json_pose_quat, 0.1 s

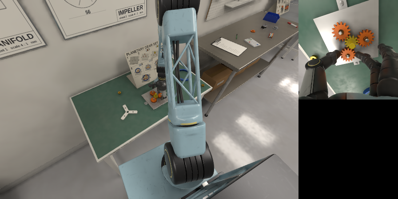R 581 -208 43, 1 0 -100, 99 -15 1, 43, tips 0 -35 175, 30 95 176, 0 31 177, -30 95 176. Camera 7 171 867, 55 -27 -79, -44 -90 0
{"arm": {"position": [0.581, -0.208, 0.043], "rotation": [0.004, 0.759, 0.651, 0.001], "gripper": 0.043, "thumb": [0.000, -0.035, 0.175], "index": [0.030, 0.095, 0.176], "middle": [0.000, 0.031, 0.177], "ring": [-0.030, 0.095, 0.176]}}

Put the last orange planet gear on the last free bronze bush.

{"arm": {"position": [0.581, -0.208, 0.037], "gripper": 0.028, "thumb": [0.000, -0.028, 0.174], "index": [0.030, 0.094, 0.176], "middle": [0.000, 0.021, 0.175], "ring": [-0.030, 0.095, 0.177]}}
